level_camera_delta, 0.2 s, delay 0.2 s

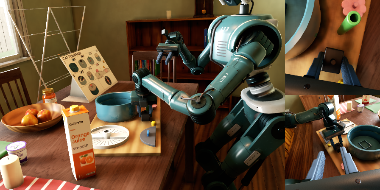R 84 264 1255, -39 44 -81, -91 -3 42, 35. L -11 467 1087, 3 94 33, 100 -1 -7, 37. Base. Camera 1262, -2 33 95, 100 5 0

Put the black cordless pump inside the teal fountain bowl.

R474551466514516489500 L495431503500500500490 B500500500
